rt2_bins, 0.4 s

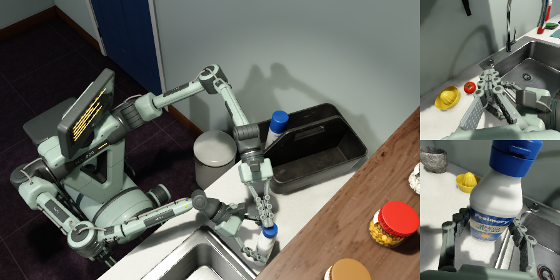R 775 198 94, 83 33 -44, 37 -93 0, 78. L 752 198 232, 79 -45 -43, -50 -87 -1, 0. Camera 924 -178 1129, -43 40 -81, 68 73 0

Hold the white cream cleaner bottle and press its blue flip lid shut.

0 128 128 128 128 128 128 96 129 128 120 128 128 128 255
